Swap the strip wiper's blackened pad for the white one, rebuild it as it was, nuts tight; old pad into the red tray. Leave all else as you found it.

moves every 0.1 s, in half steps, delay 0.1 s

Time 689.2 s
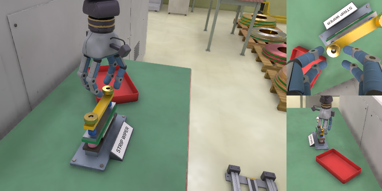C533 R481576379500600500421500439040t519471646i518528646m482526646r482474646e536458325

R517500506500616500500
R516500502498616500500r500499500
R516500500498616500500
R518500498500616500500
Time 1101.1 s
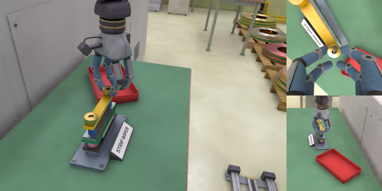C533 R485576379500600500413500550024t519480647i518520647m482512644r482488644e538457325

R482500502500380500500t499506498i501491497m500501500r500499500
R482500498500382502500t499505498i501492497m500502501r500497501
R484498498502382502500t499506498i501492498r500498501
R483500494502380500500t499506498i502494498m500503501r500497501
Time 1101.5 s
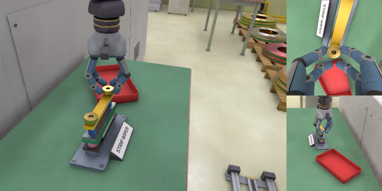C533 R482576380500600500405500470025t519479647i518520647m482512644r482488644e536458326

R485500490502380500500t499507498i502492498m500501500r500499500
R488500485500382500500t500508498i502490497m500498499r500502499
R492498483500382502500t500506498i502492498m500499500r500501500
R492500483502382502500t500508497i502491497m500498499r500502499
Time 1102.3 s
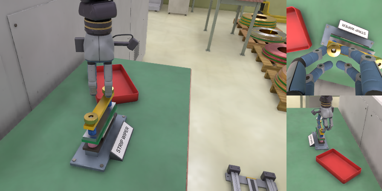C533 R479576374500600501537501407025t519479647i518520646m482511643r482489643e536457323

R505500495500460500500t500510497i502488496m500498499r500502499
Ri502488496
Ri502488496m500497499r500503499
Rt499511496i502487495m500497499
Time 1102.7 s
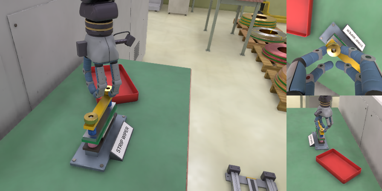C533 R480576373500600500558500418024t519479647i518520646m482509643r482492643e536457322

Rt499509497i501489496
R500500500500506500500t500503499i500496499m500501500r500499500
R498500502500514500500t500499500i500501500
R496500504500528500500m500503500r500498500
R497500506500544500500t500499500i500501500r500498500
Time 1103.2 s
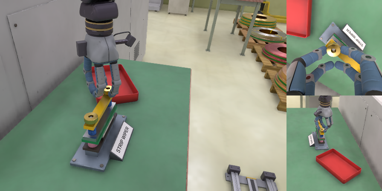C533 R479576373500600500552500415027t519478647i518521646m482509642r482491642e536457322

R497500510498574500500t500499500i500501500m500503500r500497500
R498500514498600500500t500497500i500503500m500504501r500496501
R500500518498614498500t500493500i500506500m500511502r500489502
R502500518500618498500t500494500i500506500m500513503r500486503
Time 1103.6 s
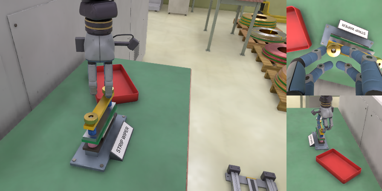C533 R479576375500600500509500400030t519476647i518522647m482512642r482489643e535458324

R506502517500618500500t500497500m500513503r500487503
R510500515500618500500r500491502
R514500513498618500500m500505501
R515500508498618500500m500503501
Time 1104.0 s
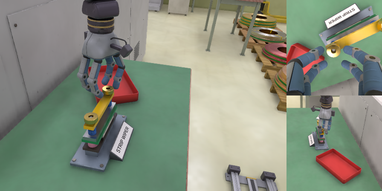C533 R480576379500600500433500426041t519471647i518528647m482525646r482475646e536458325

R517500506500618500500
R519500504500618500500
R518500500498618500500r500499500
R518500496498618500500
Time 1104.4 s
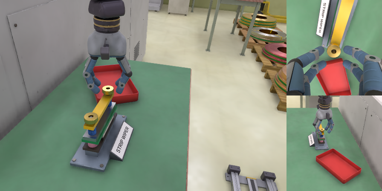C533 R484576380500600500400500509041t519471647i518528647m482528647r482473646e538457325

R515500492498618500500
R515500488500618500500
R511500487500618498500
R508500485498610498500
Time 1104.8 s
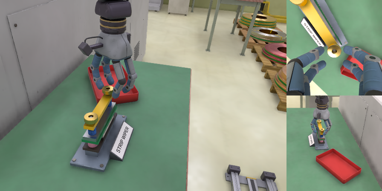C533 R487576378500600501440499580041t519471647i518528647m482528647r482472646e540456324

R503502490498572500500
R502500496500530500500
R500500500500506500500
hold
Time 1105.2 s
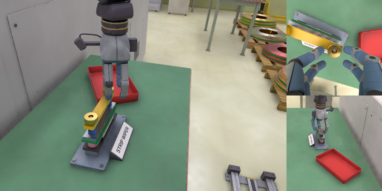C533 R488576377500600500478500598041t519471647i518528647m482528647r482472646e540455323

R500500500t500503500i500498500m500498500r500501501
Rt500506500i500495500m500495500r500504501
Rm500495500r500508500
Rt500506500i500495500m500495500r500506500
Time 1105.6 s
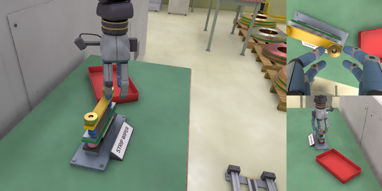C533 R488576377500600500478500598034t519475647i518525647m482525647r482474647e540455323

Rt500506500i500495500m500495500r500506500
Ri500495500m500495500r500504500
Rt500503499i500496499m500496499r500504499
Rt500507497i500490497m500492497r500509497
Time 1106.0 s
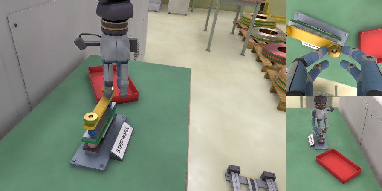C533 R488576377500600500478500598026t519480647i518522647m482520647r482481647e540455323

R500500500500498500500t500511495i500484494m500487495r500514494
R500500502500490500500t500510496m500489496
R498500504500478500500t500510496i500484494m500492497
R497500506500460500500i500485495m500498499r500502500
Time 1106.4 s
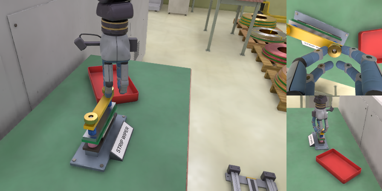C533 R488576377500600500474500596024t519481646i518521646m482508642r482493642e540456324

R497498508500440500500t500509497i500486496r500500501
R493498511502418500500i500487496m500501500r500499501
R491500513502402500500t499508497i500488496
R487500510500394502500t499506498i500491497m500504502r500497501
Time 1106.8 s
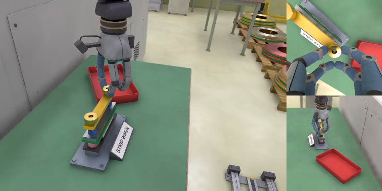C533 R487576379500600500433500575024t519480646i518521646m482508642r482493643e539457325

R487500508500392500500
R487498508502392500500t499507498i500490497m500502501
R484500504502392500500t499509497m500499499r500500499
R484500500500392502500t499508497
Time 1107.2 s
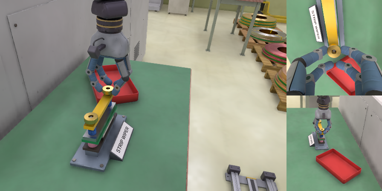C533 R484576380500600500400500509024t519480647i518520646m482511644r482491643e537458325

R484500500500392502500t499509497i501488496m500498499r500502499
R483500494500394500500i501489496m500499500r500501500
R485500492502394500500t499510496i501487495m500498499r500502499
R485498490502392502500t499511496i501486495m500497499r500503499
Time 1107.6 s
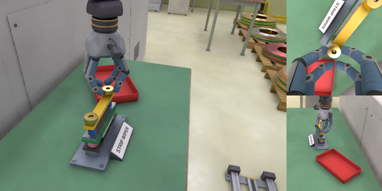C533 R481576379500600500420500439024t519480647i518520646m482509643r482492642e536458326

R490498487502392502500i501487495
R490498487502392502500i501487495
R494500485500392500500t499512496i501487496
R500500482500392500500t499510496i501488496m500501500r500499500
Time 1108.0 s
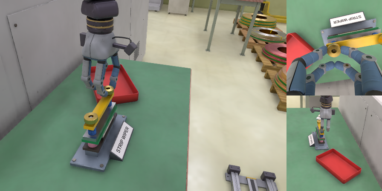C533 R479576377500600501474500403024t519480647i518520646m482508642r482494642e535458324

R500500482500396500500t499511496i501487496m500499500r500501500
R502500486502410500500i501487496
R503500490500432500500i501487496
R501500492500460500500t499512496i501486495m500498499r500502499
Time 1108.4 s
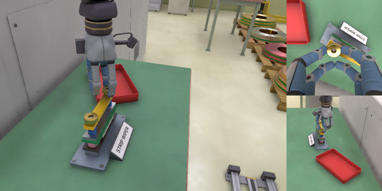C533 R479576374500600500543500410025t519480646i518520646m482508642r482493642e536457323

Ri501486495
Rt499511496i501487495m500499499r500501499
Ri502488496
Rt500508497i501491497
R500500500500506500500t500503499i500497499
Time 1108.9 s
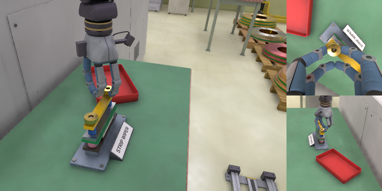C533 R479576373500600500558500418024t519480646i518520646m482508642r482494642e536457322

R500500502500514500500t500499500i500501500m500500501r500500501
R498500504500528500500m500501500r500499500
R497500506500544500500i500501500
R497500510498574500500t500499500i500501500m500502500r500498500
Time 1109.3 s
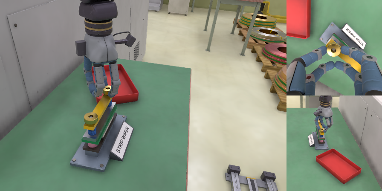C533 R479576374500600500549500413027t519478647i518521646m482508642r482493642e536457322

R498500514498600500500t500497500i500503500m500503500r500496500
R500500518498612500500t500494499i500507500m500511502r500488502
R502500518500614500500t500493499m500515503r500484503
R508500517500616500500t500496500m500514504r500485504
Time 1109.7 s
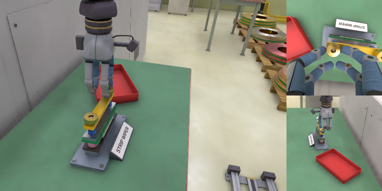C533 R479576377500600500480500402036t519473646i518526646m482514643r482486643e535458324

R510502515500616500500t500500501i500501501m500510503r500489503
R512500513498616500500
R513500511498616500500t500501500m500503500
R517500506498616498500m500502500
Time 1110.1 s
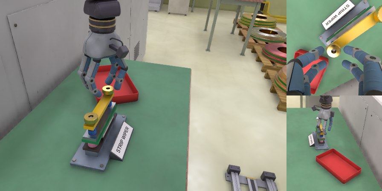C533 R481576379500600500421500439041t519472647i518528647m482526646r482474646e536458325

R518502502498616498500r500499500
R518500500500616500500
R518500498500616500500
R515500494500616500500
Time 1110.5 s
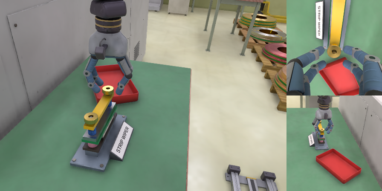C533 R484576380500600500403500526040t519472646i518528647m482528646r482473646e538457325

R513500490498616500500
R511498487498616500500
R508500485498616500500
R506502481500616498500
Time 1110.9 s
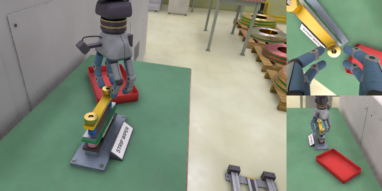C533 R487576378500600500453500588040t519472646i518528647m482528646r482472646e540456324

R502502482500616498500
R498500482498616500500
R496500484498616500500
R492500485500616500500
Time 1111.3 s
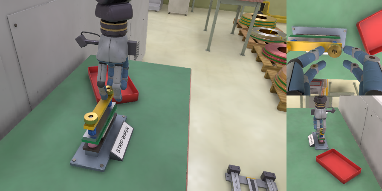C533 R487576375500600500521500598040t519472646i518528647m482528646r482472646e540455322

R488500487500616500500
R486498487500616500500
R485500492498616500500
R483500496498616500500
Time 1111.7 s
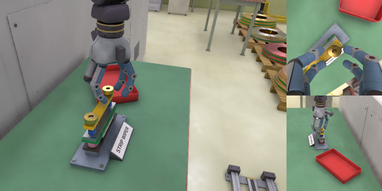C533 R485576372500600500590500543040t519472646i518528647m482528646r482472646e539455321

R482502500498616500500
R482500502500616500500
R484500504500608498500
R490500503500570500500
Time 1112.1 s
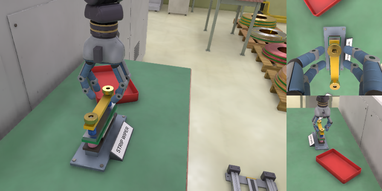C533 R482576372500600500593500464040t519472646i518528647m482528646r482472646e537456321

R496502500498530500500
hold
R500500500500500500500
Rt500501500i500498499m500499500r500501500
